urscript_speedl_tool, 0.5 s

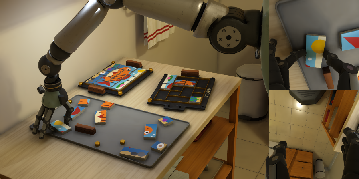R 490 575 1383, 0 100 0, -97 0 25, 126, tips 0 -75 145, 23 74 147, 0 74 147, -23 74 147. L -317 759 1263, 0 100 -1, 73 1 68, 36, tips 0 29 145, 23 -87 140, 0 -25 146, -23 -88 140. Base. Camera 1632, -3 45 89, 100 6 0

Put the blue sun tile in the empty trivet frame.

speedl(in_tool([0.000, 0.000, 0.000, 0.00, 0.00, 0.00]), a=5) # right
rq_move(0) # right
set_thumb([0.000, 0.000, 0.000]) # right
set_index([0.000, 0.000, 0.000]) # right
set_middle([0.000, 0.000, 0.000]) # right
set_ring([0.000, 0.000, 0.000]) # right
speedl(in_tool([-0.016, 0.051, -0.072, 0.00, -0.01, -0.26]), a=5) # left
rq_move(212) # left
set_thumb([0.000, 0.000, 0.000]) # left
set_index([0.000, 0.012, 0.005]) # left
set_middle([0.000, 0.000, 0.000]) # left
set_ring([0.000, 0.007, 0.002]) # left
set_base([0.000, 0.000, 0.000])
